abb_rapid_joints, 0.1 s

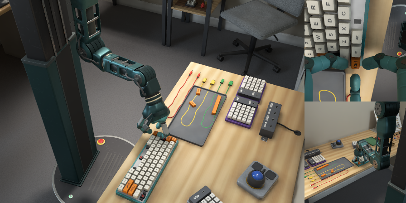R joints 21 -10 106 -11 -58 -162, 362 -125 833, 0 1 -100, -81 58 1, 27, tips 0 -22 137, 19 11 137, -19 11 136. Torso joints 779. Base. Camera 602 -924 1784, -22 69 -69, 95 30 0
MoveAbsJ [20.6,-9.8,105.9,-11.1,-57.9,-162.3], vmax, fine, tool0;
g_MoveTo 27.5;
Set_thumb [0.0,-22.4,136.7];
Set_index [19.3,11.1,136.8];
Set_middle [-18.6,10.7,136.2];
Set_torso [779.0];
Set_base [0.0,0.0,0.0];

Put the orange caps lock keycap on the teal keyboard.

MoveAbsJ [20.7,-9.8,107.0,-11.0,-58.9,-162.6], vmax, fine, tool0;
g_MoveTo 28.0;
Set_thumb [0.0,-21.9,136.7];
Set_index [19.6,11.0,136.8];
Set_middle [-18.3,11.1,136.1];
Set_base [-0.1,0.0,0.0];
